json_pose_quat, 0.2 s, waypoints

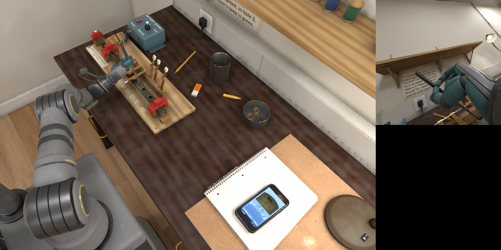R 462 470 135, 85 53 -3, 46 -70 54, 0, tips 15 30 91, 16 44 92, 6 37 53. Base. Camera 157 -303 884, 33 45 -83, 80 -60 0
{"arm": {"position": [0.462, 0.470, 0.135], "rotation": [0.003, 0.606, 0.386, 0.696], "gripper": 0.000, "thumb": [0.015, 0.030, 0.091], "index": [0.016, 0.044, 0.092], "middle": [0.006, 0.037, 0.053]}, "base": [0.000, 0.000, 0.000]}

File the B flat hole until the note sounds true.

{"arm": {"position": [0.462, 0.470, 0.133], "rotation": [0.004, 0.605, 0.388, 0.695], "thumb": [0.017, 0.045, 0.082], "index": [0.020, 0.030, 0.081]}}
